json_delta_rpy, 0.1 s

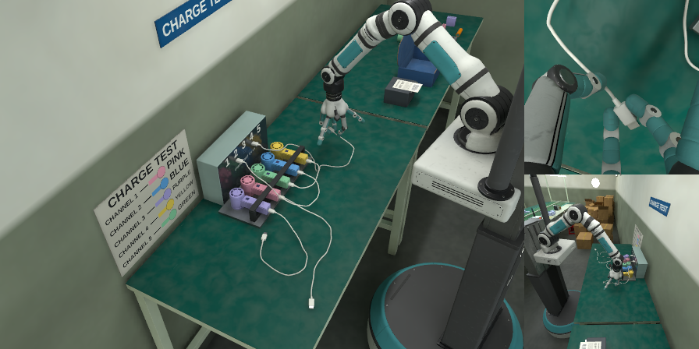R 606 -52 90, -9 2 -100, 97 -24 -9, 30, tips 0 -22 147, 113 -37 129, 14 19 147, -14 19 147, -113 -36 129. Base. Camera -248 1256 1218, 53 -54 -65, -75 -65 -7

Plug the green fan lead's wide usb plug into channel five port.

{"arm": {"grip": 0.09, "middle": {"middle_x": -1.1, "middle_y": -0.5, "middle_z": -0.5}}}
